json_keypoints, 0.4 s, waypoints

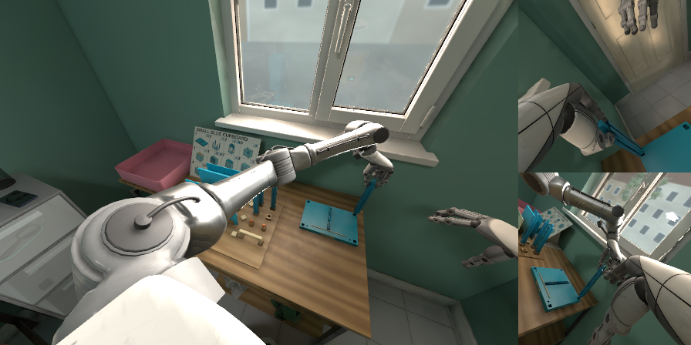R 644 -167 263, 23 36 -91, 50 75 43, 104, tips 9 -10 133, 25 112 135, 6 113 135, -11 113 131. L 801 53 221, 1 -3 -100, -34 94 -3, 5, tips 16 -36 134, 17 -66 135, 7 -48 68, -11 -47 60. Base. Head 42 39. Camera 121 55 703, 57 51 -64, 66 -75 0
{"right": {"points": [616.2, -210.0, 371.8, 613.0, -213.9, 236.9, 675.3, -120.8, 289.4], "thumb": [8.7, -10.1, 133.0], "index": [24.9, 112.4, 134.9], "middle": [6.5, 112.8, 135.3], "ring": [-11.4, 113.2, 131.3]}, "left": {"points": [800.0, 56.5, 340.5, 797.1, 64.9, 220.2, 805.6, 41.2, 221.0], "thumb": [16.1, -35.7, 134.2], "index": [16.9, -66.0, 135.2], "middle": [7.4, -48.4, 67.5], "ring": [-10.7, -47.0, 60.2]}, "base": [0.0, 0.0, 0.000], "head": [0.727, 0.687]}

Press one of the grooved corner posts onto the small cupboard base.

{"right": {"points": [616.2, -210.0, 371.8, 613.0, -214.1, 236.9, 675.3, -121.0, 289.3], "thumb": [8.8, -9.9, 133.1], "index": [24.9, 112.2, 134.9], "middle": [6.5, 112.7, 135.4], "ring": [-11.4, 113.0, 131.4]}, "left": {"points": [799.1, 56.7, 334.3, 797.1, 62.4, 214.0, 803.8, 43.6, 214.7], "thumb": [17.1, -52.7, 128.3], "index": [19.2, -49.1, 129.4], "ring": [-10.7, -47.1, 60.2]}}
